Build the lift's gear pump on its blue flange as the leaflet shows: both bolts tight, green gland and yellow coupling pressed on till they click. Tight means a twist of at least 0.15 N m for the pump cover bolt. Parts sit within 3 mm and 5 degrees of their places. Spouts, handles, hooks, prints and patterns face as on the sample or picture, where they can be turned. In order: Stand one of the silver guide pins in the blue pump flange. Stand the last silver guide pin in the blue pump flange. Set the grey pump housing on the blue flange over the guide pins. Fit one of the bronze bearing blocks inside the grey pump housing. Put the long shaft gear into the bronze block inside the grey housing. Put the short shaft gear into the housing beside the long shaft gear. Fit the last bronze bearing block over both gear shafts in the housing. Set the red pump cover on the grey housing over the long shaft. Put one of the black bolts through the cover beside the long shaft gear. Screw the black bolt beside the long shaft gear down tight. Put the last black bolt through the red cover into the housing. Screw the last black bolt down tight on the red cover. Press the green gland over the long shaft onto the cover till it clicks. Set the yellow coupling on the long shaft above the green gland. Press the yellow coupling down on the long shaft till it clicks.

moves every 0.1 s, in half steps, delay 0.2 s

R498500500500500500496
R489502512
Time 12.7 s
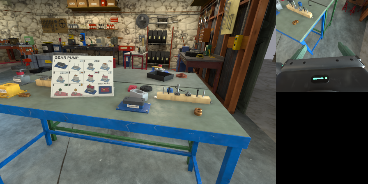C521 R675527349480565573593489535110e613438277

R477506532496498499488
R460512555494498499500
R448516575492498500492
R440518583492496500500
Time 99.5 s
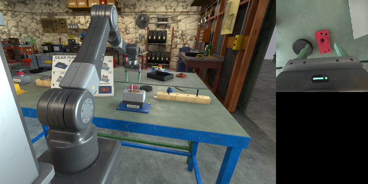C521 R488573501500600499401500516085e460477421

hold
hold
hold
hold
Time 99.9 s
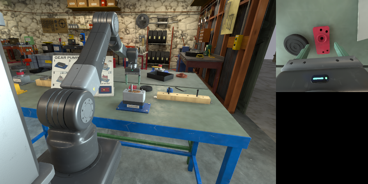C521 R488579504500600500400500509085e460481424

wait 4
R499516497500498500500
R499534497
R497542497
R497536495
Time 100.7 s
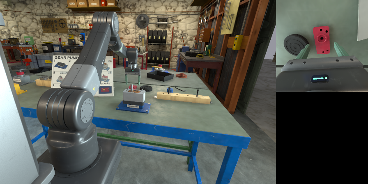C521 R488580504500600500400500509085e460481425

R499520496
hold
hold
R499498497500500500461
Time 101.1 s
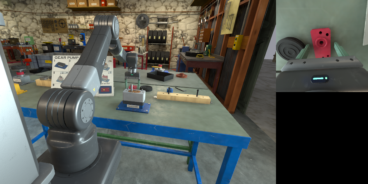C521 R488588503500600500400500509085e460484427

hold
hold
hold
hold
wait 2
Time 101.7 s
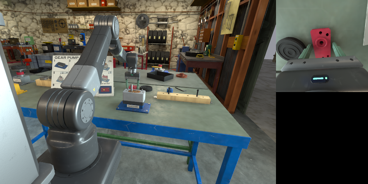C521 R488588503500600500400500509061e460484427

hold
R501474498500502500500
R501446492500506500500
R502424467502520501500
R503420438500536500500
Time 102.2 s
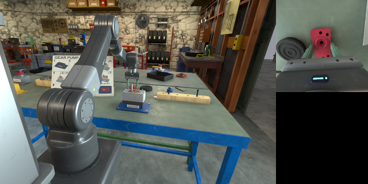C521 R488587503500600499400500509058e460484426

R506430414500550500500
R509448400500560500500
R509456394500566500500
R507456393500566500500
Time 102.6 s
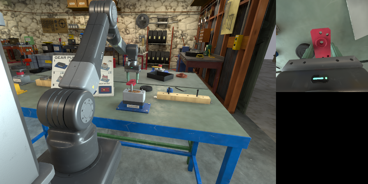C521 R488571492500600500406500533058e460470414

R507456393497566501500
R507456391497566501500
R509456394500566500500
R507456393500566500500
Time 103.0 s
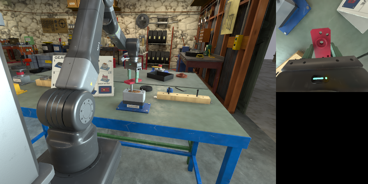C521 R490562469500600500432500573058e459455396

R507456393498566499500
R509456394498564499500
R508462397500564500500
R507472406500558500500
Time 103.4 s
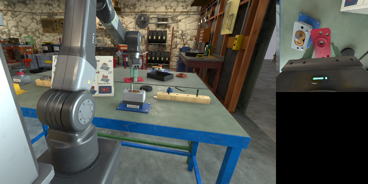C521 R492553447500600500475500597058e457445376

R504498434498540499500
R502520467497520501500
R501522490499508502500
R501508498500502500500
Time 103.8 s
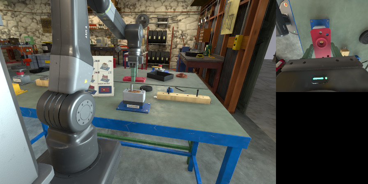C521 R493549428500600501515499599058e455440360

hold
hold
hold
hold
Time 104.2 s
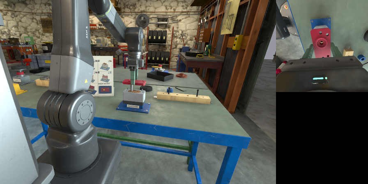C521 R494552427500600500518500598058e455440361

hold
R498498499
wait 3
R501506498
R501514496
R501522496500502500500
R499524497
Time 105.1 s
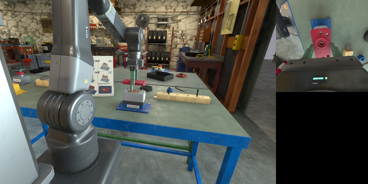C521 R494552427500600500518500598058e455441361

R498530499
R500532500
R500528500
R499520497
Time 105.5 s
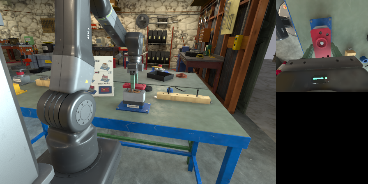C521 R494558426500600500519500598058e456441365

R499520497
R501524496500498500500
R501522496
hold
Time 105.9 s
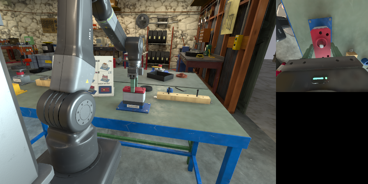C521 R494562427500600501519499598058e458442368

hold
R501508498
R501504498498500499514
R501502498
hold
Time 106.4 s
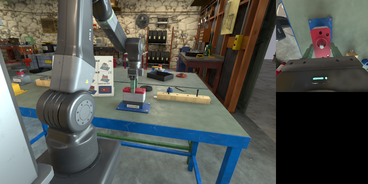C521 R494563427500600501518500598058e458442368

hold
hold
hold
hold
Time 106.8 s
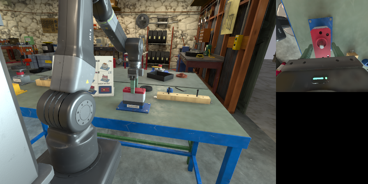C521 R494563426500600500518500598072e458443368

hold
R498476499
R498450499
R501422498502498501500
